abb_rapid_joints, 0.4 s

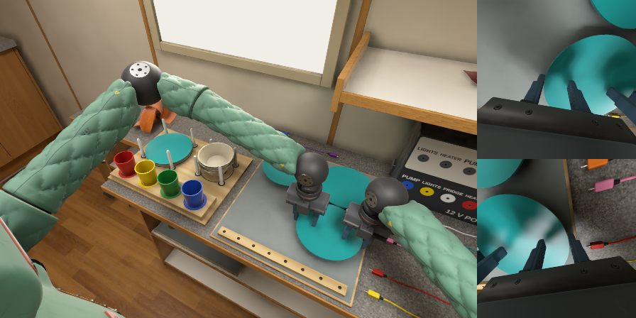R joints 97 73 -97 119 -86 85 -134, 645 -406 48, 0 8 -100, 0 -100 -8, 44. L joints 107 3 -107 98 -75 68 -91, 645 -260 49, 0 -8 -100, 0 -100 8, 45. Torso joints 509. Base. Camera 137 -334 765, 62 37 -69, 49 -87 -3
T_ROB_R: MoveAbsJ [96.6,73.2,-96.9,119.2,-86.1,85.0,-134.3], vmax, fine, tool0;
T_ROB_R: g_MoveTo 44.5;
T_ROB_L: MoveAbsJ [107.0,3.5,-107.2,97.6,-75.1,67.6,-90.8], vmax, fine, tool0;
T_ROB_L: g_MoveTo 45.2;
Set_torso [508.8];
Set_base [0.0,0.0,0.0];

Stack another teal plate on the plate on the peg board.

T_ROB_R: MoveAbsJ [100.0,66.6,-94.9,120.0,-82.2,87.5,-126.9], vmax, fine, tool0;
T_ROB_R: g_MoveTo 43.5;
T_ROB_L: MoveAbsJ [110.3,11.2,-105.8,102.9,-72.8,69.6,-93.6], vmax, fine, tool0;
T_ROB_L: g_MoveTo 44.2;
Set_torso [506.8];
Set_base [0.1,0.1,0.1];
